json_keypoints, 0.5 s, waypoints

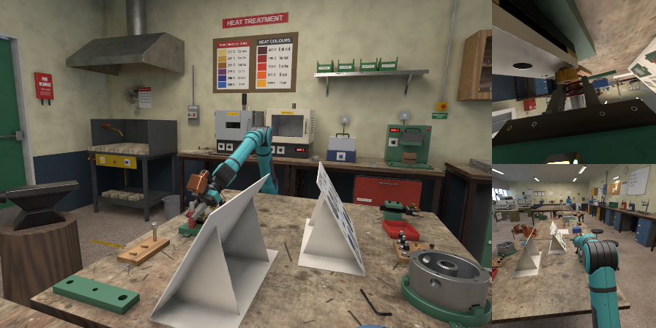R 1050 201 72, 82 -5 -57, 6 100 0, 30. Base. Camera 1774 945 445, -81 -56 -17, -57 82 2
{"arm": {"points": [952.3, 207.2, 141.0, 1048.7, 175.9, 72.1, 1051.9, 225.7, 72.0]}, "base": [0.0, 0.0, 0.000]}

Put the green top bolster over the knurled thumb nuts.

{"arm": {"points": [951.5, 207.2, 142.9, 1046.9, 170.3, 73.2, 1050.7, 231.2, 72.9]}, "base": [0.0, 0.1, 0.000]}
